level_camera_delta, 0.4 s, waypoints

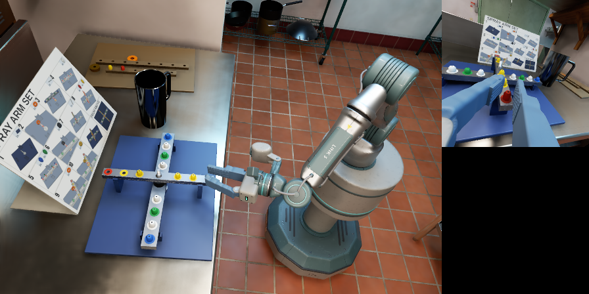R 46 764 552, -92 17 34, 35 0 94, 22. Base. Camera 1777, 7 76 64, 100 -10 0

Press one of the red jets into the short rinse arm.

R500488501498499493500 B500500500
